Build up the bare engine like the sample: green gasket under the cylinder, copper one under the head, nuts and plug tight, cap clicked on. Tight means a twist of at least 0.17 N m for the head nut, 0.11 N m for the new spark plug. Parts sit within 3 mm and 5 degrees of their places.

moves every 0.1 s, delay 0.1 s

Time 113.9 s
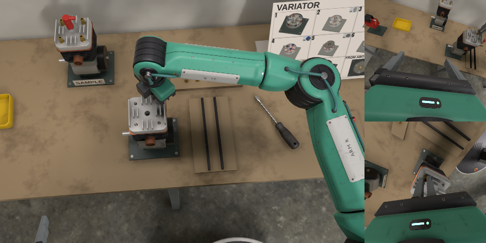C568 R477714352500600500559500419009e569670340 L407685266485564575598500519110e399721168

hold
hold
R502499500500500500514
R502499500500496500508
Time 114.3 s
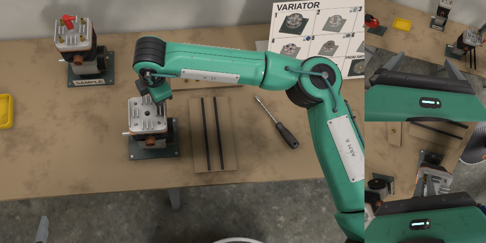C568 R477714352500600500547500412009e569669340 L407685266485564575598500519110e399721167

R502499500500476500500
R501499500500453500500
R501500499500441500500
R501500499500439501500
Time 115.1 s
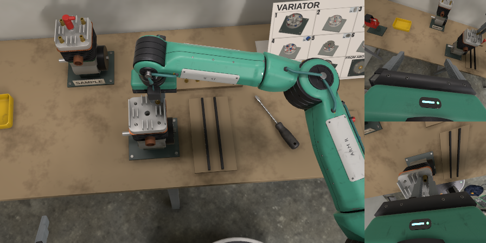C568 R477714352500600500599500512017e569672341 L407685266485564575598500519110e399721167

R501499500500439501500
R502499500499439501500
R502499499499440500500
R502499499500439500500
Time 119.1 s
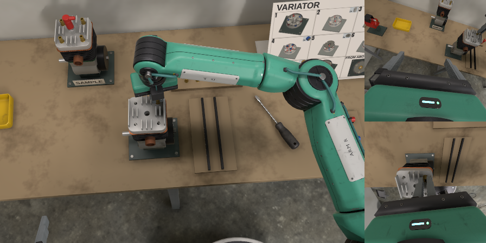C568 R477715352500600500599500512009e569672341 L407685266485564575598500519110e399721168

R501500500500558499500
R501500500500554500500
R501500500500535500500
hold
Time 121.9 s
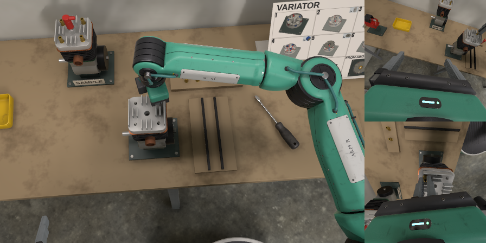C568 R477715352500600500529500404015e569668340 L407685266485564575598500519110e399721168

hold
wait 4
R502498500
R503490501500498500500
R505481503500493500500
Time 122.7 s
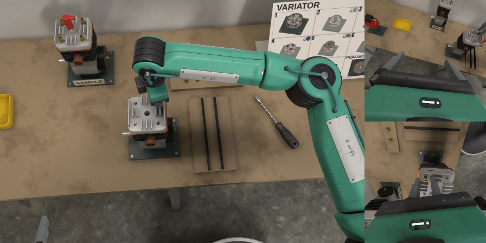C568 R477715352501600500528500404026e569668340 L407685266485564575598500519110e399721168

R512482512500477501500
R521490523500460501500
R526504532500451500500
R526515535500447500500
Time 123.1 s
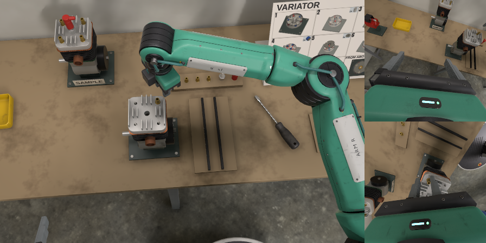C568 R482709359500600500564500423026e573667341 L407685265485564575598500519110e399721168

R524523533500446500500
R522527533501445501500
R519531531501445501500
R516533529500446501500
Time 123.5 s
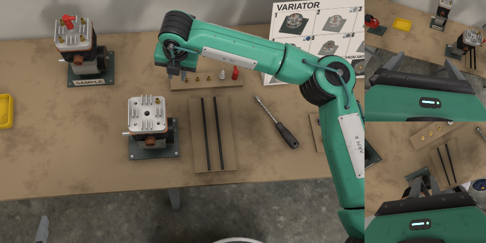C568 R491717371500600500598500480026e580674344 L407685266485564575598500519110e399721168

R514536528500445500500
R511537527501446501500
R509540525501445501500
R507541524500446501500
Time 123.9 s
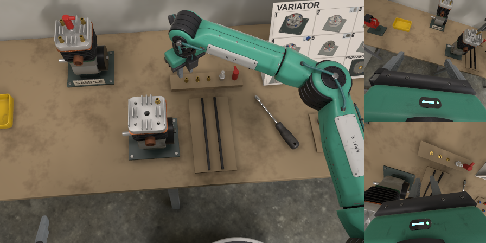C568 R496732383500600499584501554026e582682345 L407685266485564575598500519110e399721167

R505543523500453500500
R504542521501464500500
R503535516501478501500
R502525511
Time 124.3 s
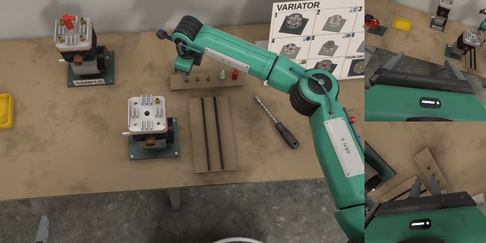C568 R498752394500600499529501596026e578692345 L407685266485564575598500519110e399721167

R501515505501498500500
R501510501
R501505500
R501504500
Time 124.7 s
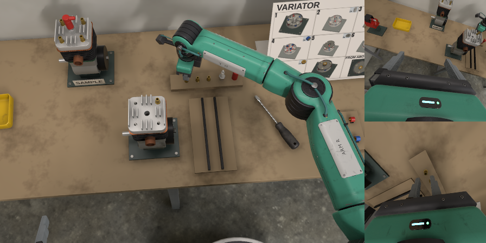C568 R498758396500600499524500597026e576696344 L407685266485564575598500519110e399721167

R501502499
R501502499
hold
R501500499
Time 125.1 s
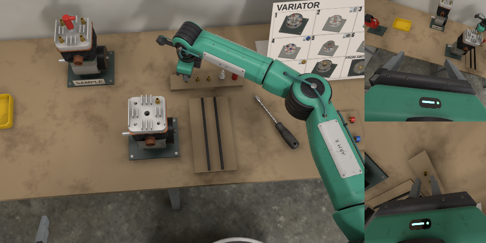C568 R499760396500600500525500597026e576696344 L407685266485564575598500519110e399721167

hold
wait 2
R500507500500499501500
R499515501500498501500
R499518501
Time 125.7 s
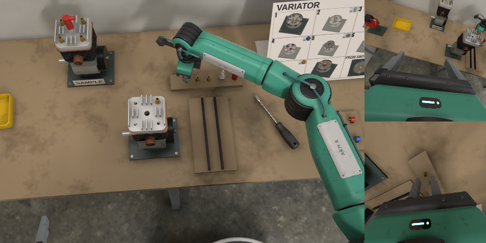C568 R498762396500600500524501597026e576697344 L407685266485564575598500519110e399721167

R500512500
R501507499
hold
hold
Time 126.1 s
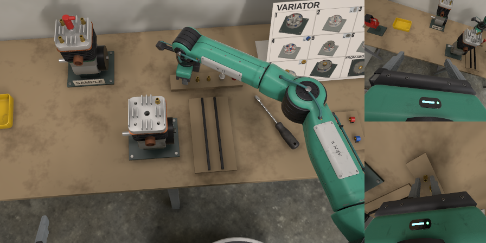C568 R498767396499600500523501597026e575700344 L407685266485564575598500519110e399721167

R501499500500500500474
hold
hold
hold
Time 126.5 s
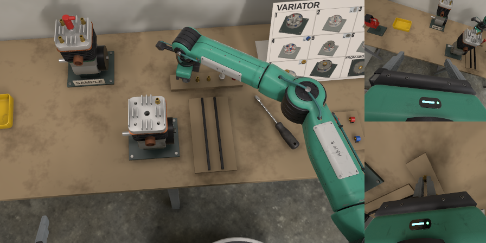C568 R498767397500600499523501597009e574700344 L407685266485564575598500519110e399721167

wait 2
R502490498500498500500
R502479496500494500500
R502466488500480500500
R503459478500464500500
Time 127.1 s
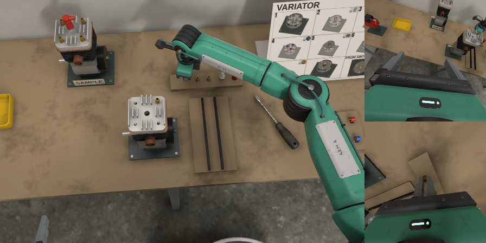C568 R498763396500600500519500598009e575698344 L407685266485564575598500519110e399721167

R503454472500454500500e517477504
R503452470500450500500e513474503
R502452470499450500500
R501453469499450500500
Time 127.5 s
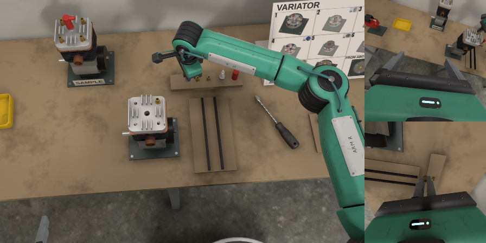C568 R498743384500600500453500588009e583689346 L407685266485564575598500519110e399721167

R500453469499449500500
R499454468500449500500
R496454467500448500500
R492456466500449500500
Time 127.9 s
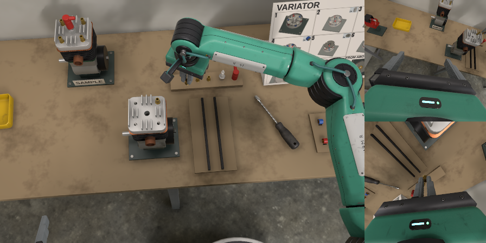C568 R498724372500600500406500534009e587680346 L407685266485564575598500519110e399721168

R486459465499449500500
R481463464500449500500
R474469463500449500500
R468475463500450500500
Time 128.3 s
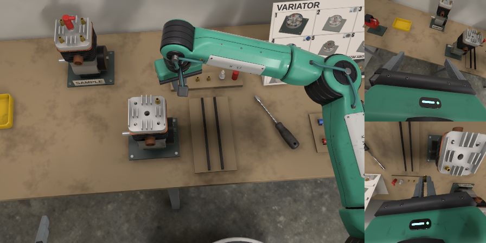C568 R491708357500600500407500462009e582673344 L407685266485564575598500519110e399721168

R463482465500452500500
R460487466500455500500
R460495469500466500500
R462500472500479500500e461496483
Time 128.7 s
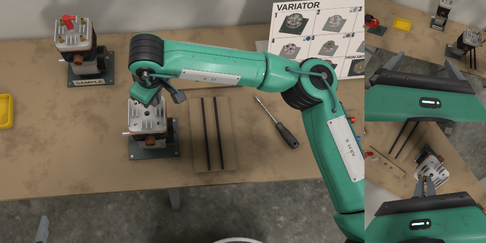C568 R474702343501600500451500413009e567669339 L407685266485564575598500519110e399721168

R470503478500490501500
R480503485500496501500
R491506493
R498507498
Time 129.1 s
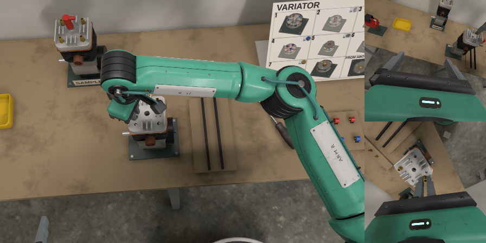C568 R462703335501600500463500407009e554668334 L407685266485564575598500519110e399721167

R501506500
R502504500
R502502499
R502501499
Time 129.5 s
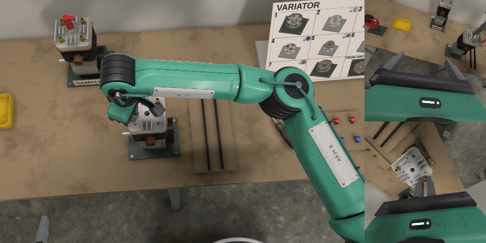C568 R462706335500600500463500407009e554670334 L407685266485564575598500519110e399721167

hold
R502500500
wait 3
R501500499
R501503499
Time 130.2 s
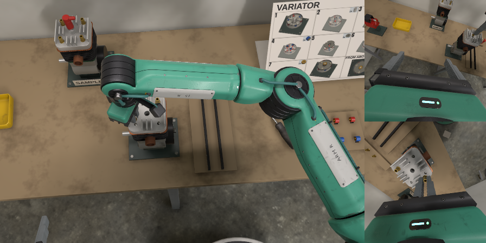C568 R462706335501600500463500407009e554670334 L407685266485564575598500519110e399721167

R502505499
R502505499
R502504499
R501505499500500501500
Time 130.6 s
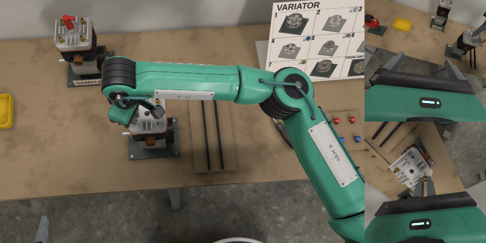C568 R462708335501600500463500407009e554671334 L407685266485564575598500519110e399721167

R501505500
R502505500
R502504500
R502504500
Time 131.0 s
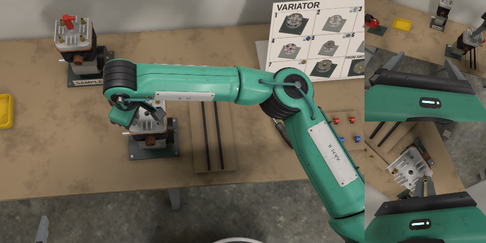C568 R462711335500600500463500407009e554672335 L407685266485564575598500519110e399721167

R502505500
R502505500
R501505500
R501505499
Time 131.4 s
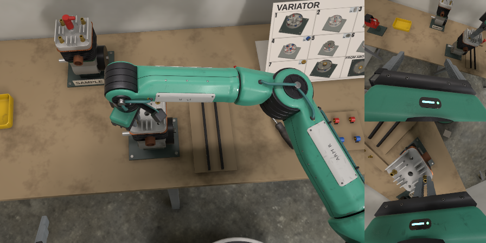C568 R462713335500600500463500407009e555674335 L407685266485564575598500519110e399721167

R501504500501500500500
R502499500500500500500
hold
hold
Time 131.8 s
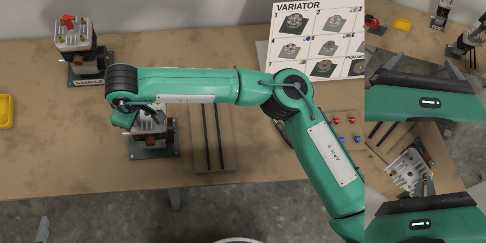C568 R462714335500600500463500407009e555674335 L407685265485564575598500519110e399721167

hold
hold
hold
R502499500500524500500
R502499500500549500500
